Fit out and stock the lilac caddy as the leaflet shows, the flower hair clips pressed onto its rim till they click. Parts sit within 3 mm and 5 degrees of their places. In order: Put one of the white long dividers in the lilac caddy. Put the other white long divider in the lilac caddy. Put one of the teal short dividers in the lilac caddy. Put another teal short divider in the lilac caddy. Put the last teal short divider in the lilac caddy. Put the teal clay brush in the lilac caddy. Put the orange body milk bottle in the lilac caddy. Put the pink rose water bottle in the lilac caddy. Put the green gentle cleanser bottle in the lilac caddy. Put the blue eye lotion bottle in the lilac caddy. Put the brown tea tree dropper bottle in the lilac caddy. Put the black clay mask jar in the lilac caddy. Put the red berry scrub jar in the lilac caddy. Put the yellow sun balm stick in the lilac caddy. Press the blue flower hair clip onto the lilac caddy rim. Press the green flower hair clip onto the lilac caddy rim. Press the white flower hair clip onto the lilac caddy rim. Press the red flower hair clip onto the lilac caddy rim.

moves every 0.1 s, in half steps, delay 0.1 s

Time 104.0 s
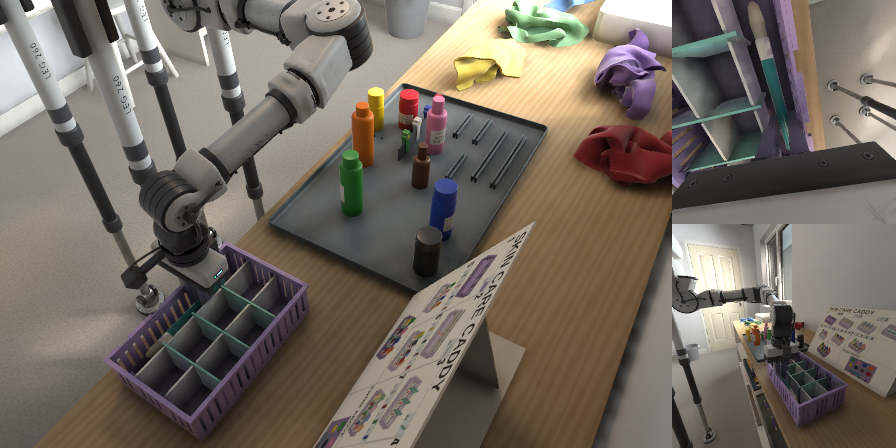C546 R436685385495600503418494557013e497607450

R500518500
R500516500
hold
hold
hold
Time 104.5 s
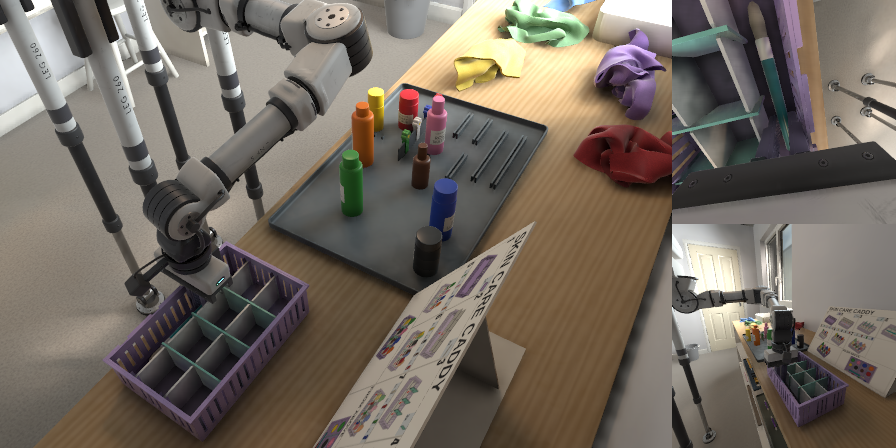C546 R436688385495600503418495557013e496609450

R502500499500500500510
R502500499500500500504
R500500500
hold
hold
hold
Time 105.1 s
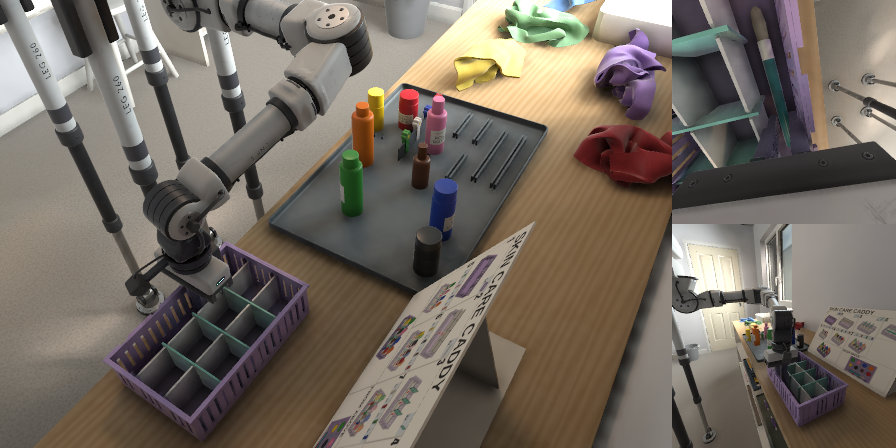C546 R436688385496600503418495557015e496609450

hold
hold
R500500500500500500497
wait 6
R500494500
R500486500
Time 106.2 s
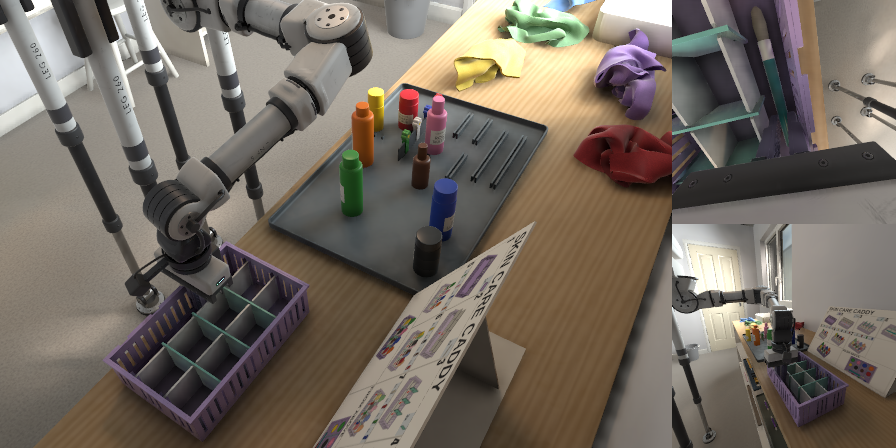C546 R436688385495600503418495557012e496608450

R500474500
R500462500
R502446499498500496500
R502434499497500495500
R500432500497500495500
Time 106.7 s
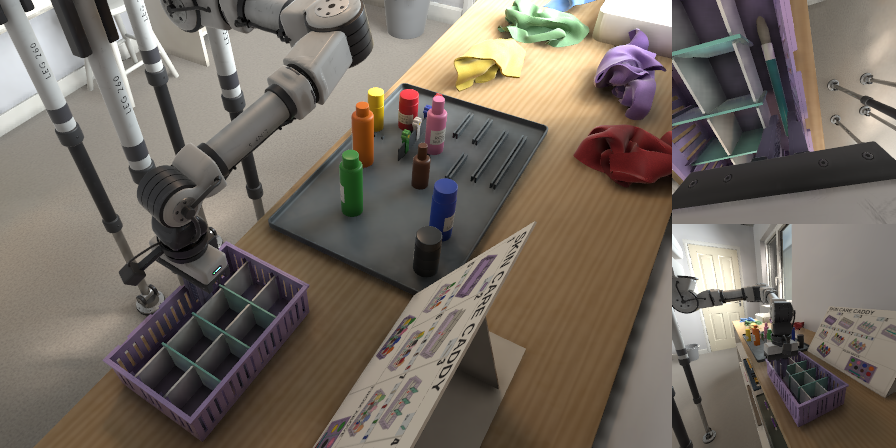C546 R437679385497600502418496558012e497602451

R502440499495500496500
R502464499
R500488500499500498500
hold
R500500500
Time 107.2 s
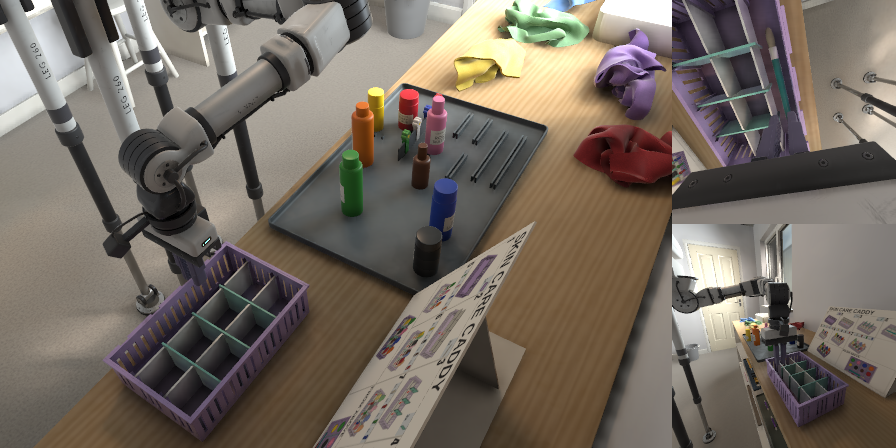C546 R437668385500600500418500558012e496597452

R504498503500500500532
R514496517
R530490538
R550482564
R565476583
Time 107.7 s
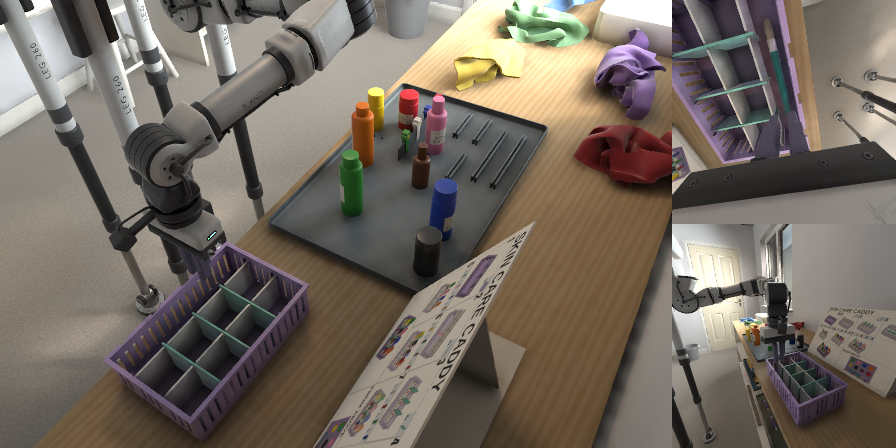C546 R441667391500600499418500558027e502594460

R574474596
R580472602
R582472606
R582472606503498501500e539490636
R581472604e530496640
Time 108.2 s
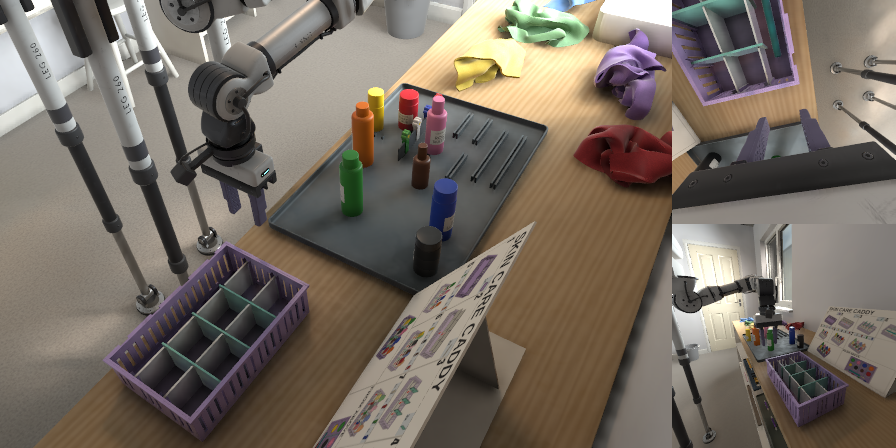C546 R460660416500600499418501558044e515589492

R582472606
R582472606
R582472606
R581474604502500499500
R581474604
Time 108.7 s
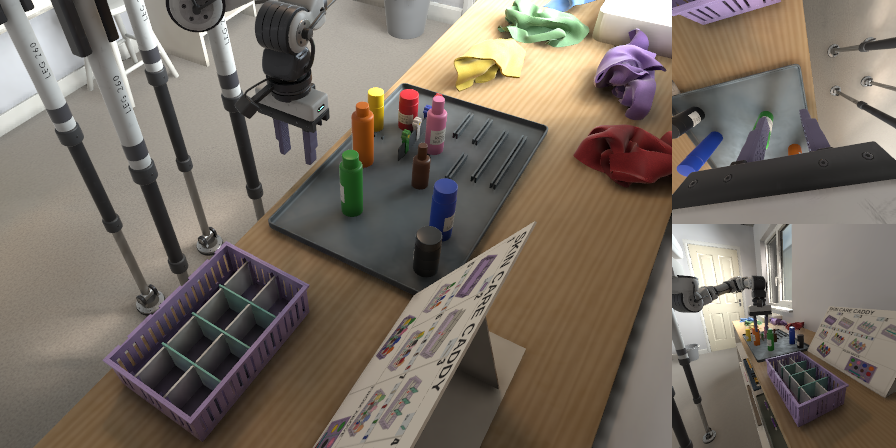C546 R481653444500600499418500557044e515589531

R582476606502498499500
R584478605
R578488599
R570498587
R549516562
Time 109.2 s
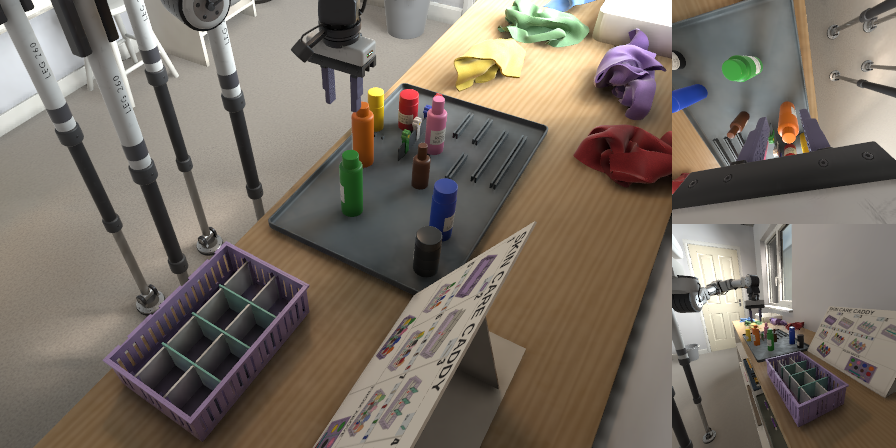C546 R501648470500600500417500556044e502594562

R528530535
R511524512
R504510503
hold
hold
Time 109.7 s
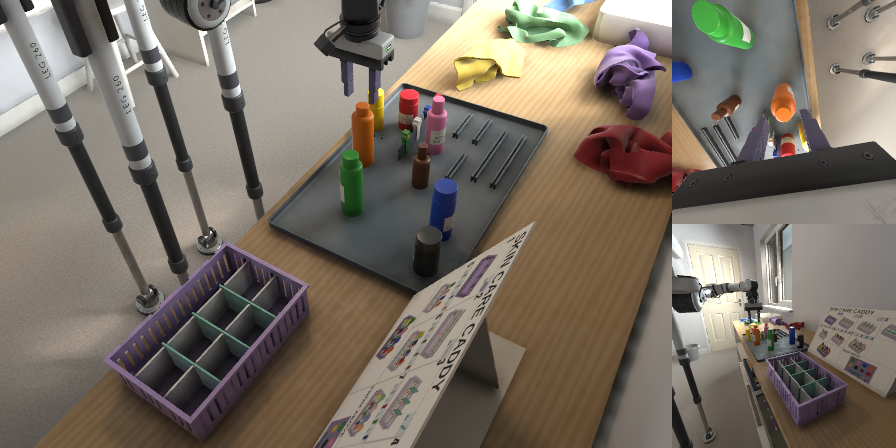C546 R506652477500600500417500556044e500597567

R503514501
R504528500
R503526501
R500516500
R500520500
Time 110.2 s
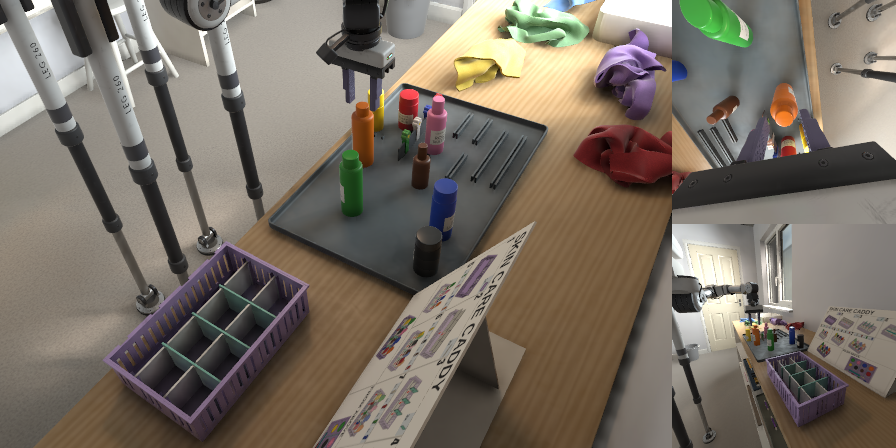C546 R507657477500600500417500556044e500599567

R500530500
R500522500
R500508500
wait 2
R500500500500500500460
R500500500500500500460
R500500500500500500460
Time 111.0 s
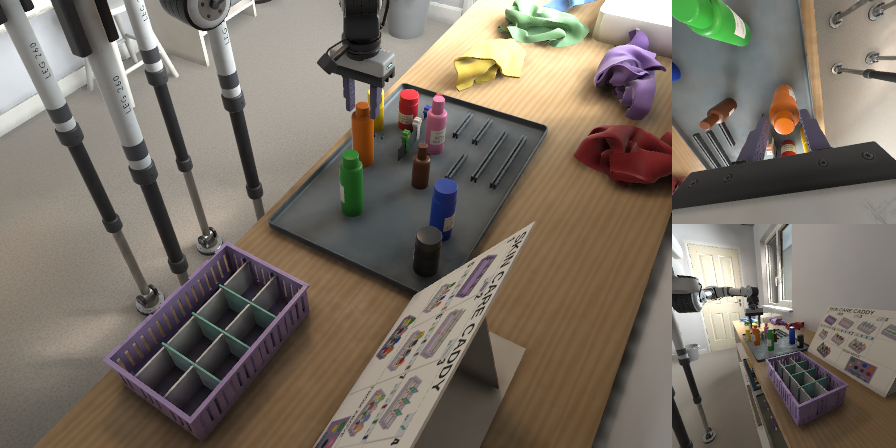C546 R507661477500600500417500556044e501601567

hold
R500500500500500500460
hold
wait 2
R500492500
R500480500
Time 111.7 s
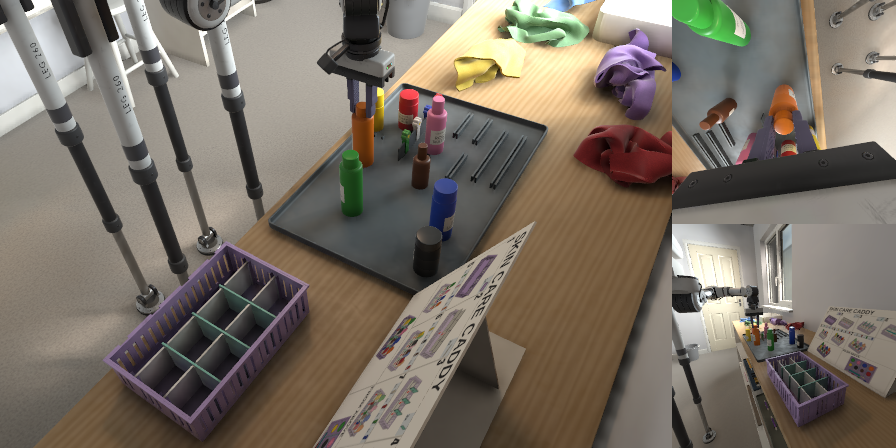C546 R507661477500600500417500556025e501601567

R500454500e496486502
R500424500
R497398495
R492382481
R481384460500498500500
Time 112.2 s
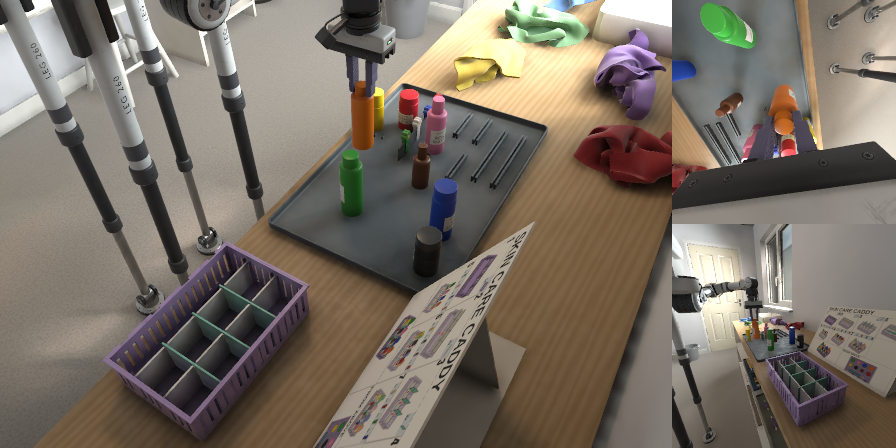C546 R507643476500600500417500556025e500592565

R467400434
R456426410500496500500
R448452394500494500500
R443474385500494500500e543474377
R439490383498494501500e543494368
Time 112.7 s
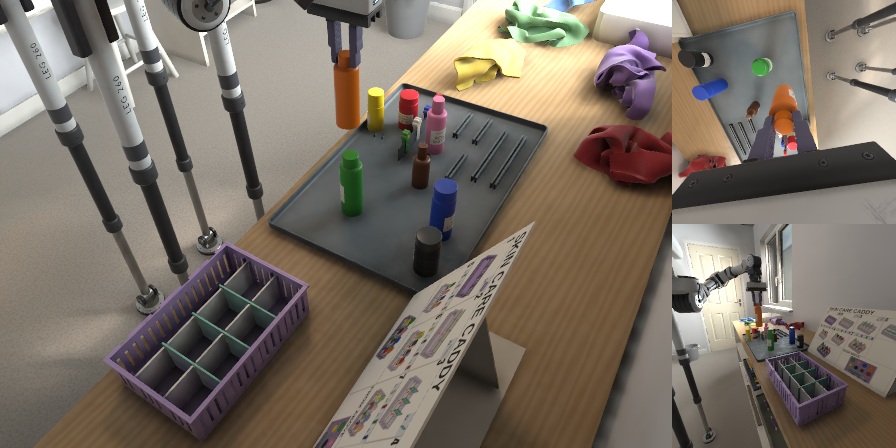C546 R496622455500600500415500553025e507577540

R441502382498494501500e541512360
R441506382499494498500e524502362
R441508382499494498500e509502361
R441508382497494499500e502514360
R440508380498494501500e490512363
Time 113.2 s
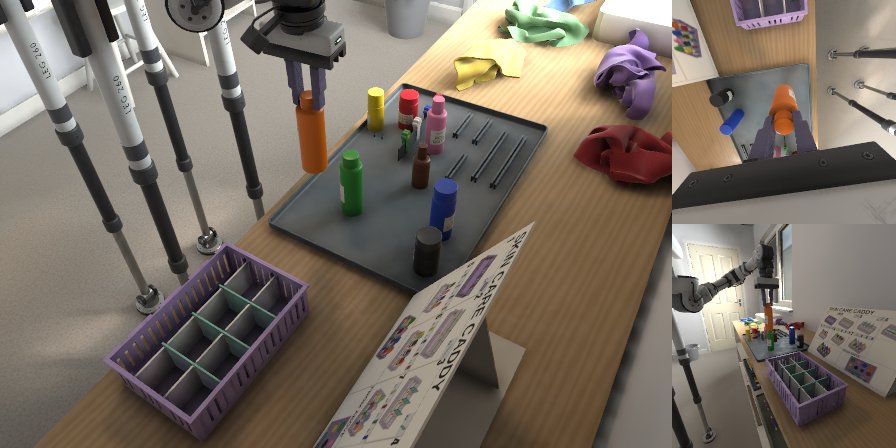C546 R481623425500600501413500549025e513579504

R440510380498494501500e475502368
R441508382499494498500
R441508382499494498500
R441508382497494499500
R443508381498494501500
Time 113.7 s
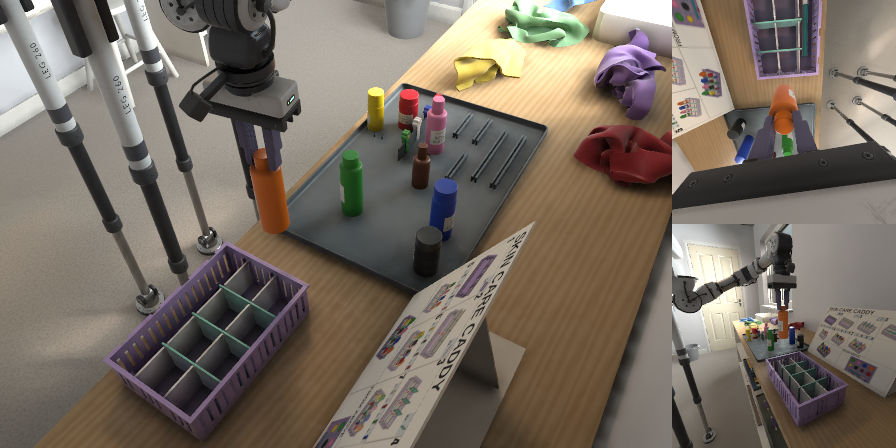C546 R465625394500600501410500544025e503579471

R443508381497494499500
R443510381497494499500
R443514381497494499500
R445518380
R446528386499496498500
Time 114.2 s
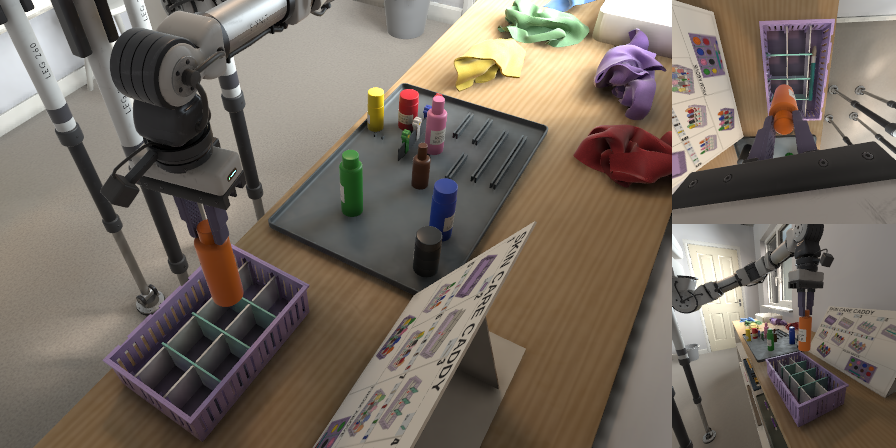C546 R450628363500600500408500539025e481583443

R450542395
R464552420
R483554455
R499542480
R504522495
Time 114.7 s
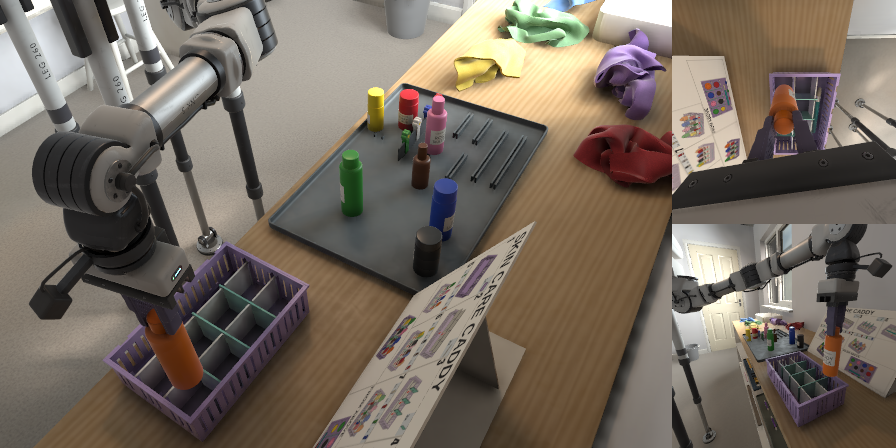C546 R440639343500600500407500538025e462592429

hold
hold
hold
hold
R499522503
R497546504
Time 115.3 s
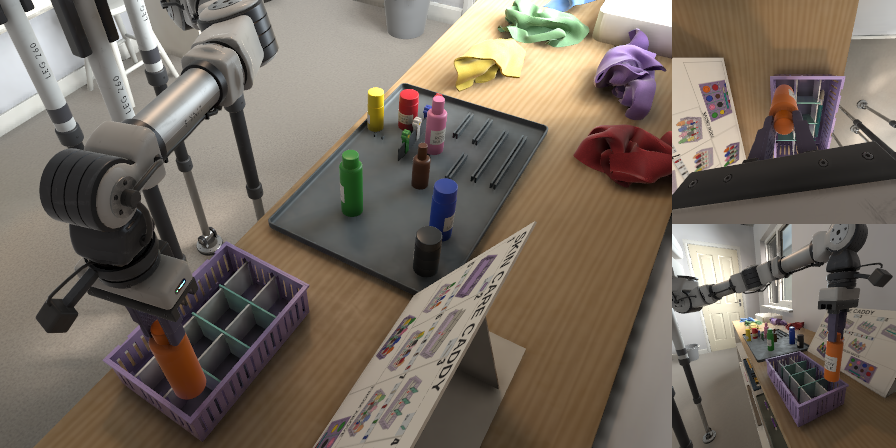C546 R440641343500600500407500538025e463593430

R499558503e514518501
R500556500
R501552502
R501552502
R500544500
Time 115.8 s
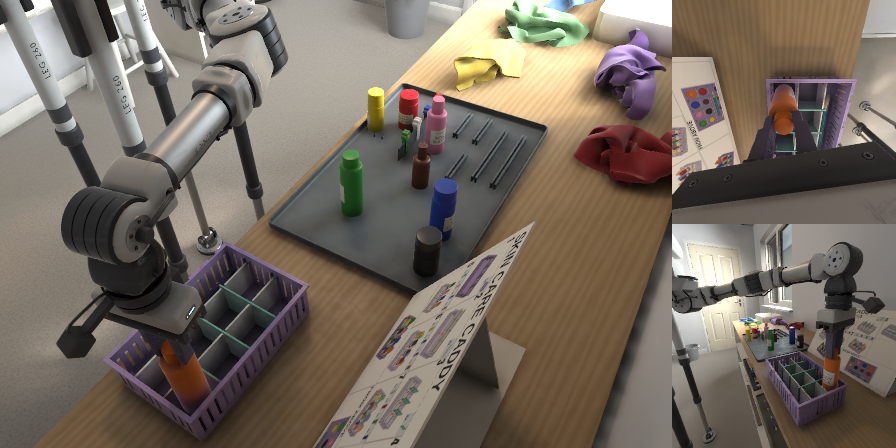C546 R440655343500600500407500538025e466599430

R500532500
R498516501
hold
hold
hold
